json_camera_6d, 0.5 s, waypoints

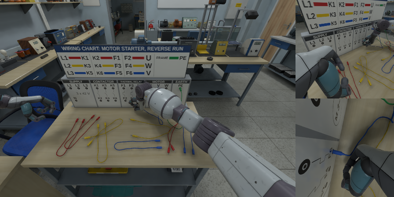R -127 54 974, -77 17 61, 52 72 46, 0, tips 23 48 132, 28 62 134, 9 56 79. L -543 96 686, 47 78 41, -34 59 -73, 13, tips 24 -35 133, 26 -82 136, 8 -54 93. Base. Head 0 38. Camera 1520, 0 -79 -61
{"right": {"position": [-0.127, 0.054, 0.974], "rotation": [0.367, -0.671, 0.644, 0.519, 0.723, 0.456], "gripper": 0.000, "thumb": [0.023, 0.048, 0.132], "index": [0.028, 0.062, 0.134], "middle": [0.009, 0.056, 0.079]}, "left": {"position": [-0.543, 0.096, 0.686], "rotation": [0.814, -0.207, -0.543, -0.341, 0.586, -0.735], "gripper": 0.013, "thumb": [0.024, -0.035, 0.133], "index": [0.026, -0.082, 0.136], "middle": [0.008, -0.054, 0.093]}, "base": [0.000, 0.000, 0.000], "head": [-0.001, 0.663]}

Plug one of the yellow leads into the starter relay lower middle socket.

{"right": {"position": [-0.127, 0.055, 0.975], "rotation": [0.367, -0.671, 0.644, 0.519, 0.723, 0.456], "gripper": 0.000, "thumb": [0.027, 0.066, 0.123], "index": [0.031, 0.047, 0.124], "middle": [0.009, 0.056, 0.079]}, "left": {"position": [-0.542, 0.096, 0.687], "rotation": [0.814, -0.207, -0.543, -0.341, 0.585, -0.736], "gripper": 0.013, "thumb": [0.024, -0.035, 0.133], "index": [0.025, -0.081, 0.136], "middle": [0.008, -0.054, 0.093]}, "base": [0.000, 0.000, 0.000], "head": [-0.001, 0.663]}
